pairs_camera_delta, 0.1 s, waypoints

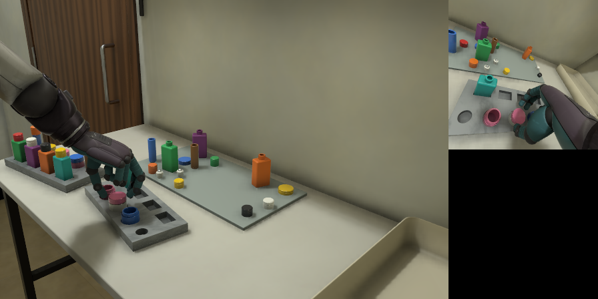R -213 81 804, 1 91 41, 98 -8 16, 37, tips 14 21 124, 24 73 125, 6 73 125, -10 42 56, -22 42 51. Base. Camera 430, 1 -93 -37

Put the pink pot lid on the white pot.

position x=+3 y=-8 z=-3 rotation rx=+0.0 ry=+0.2 rz=-0.5 grip=+8 thumb thumb_x=+1 thumb_y=-4 thumb_z=+0 index index_x=+0 index_y=+4 index_z=+0 middle middle_x=+0 middle_y=+4 middle_z=+0 ring ring_x=+0 ring_y=+0 ring_z=+3 little little_x=+0 little_y=-1 little_z=+3 | base forward=+0 left=+0 turn_left=+0.0
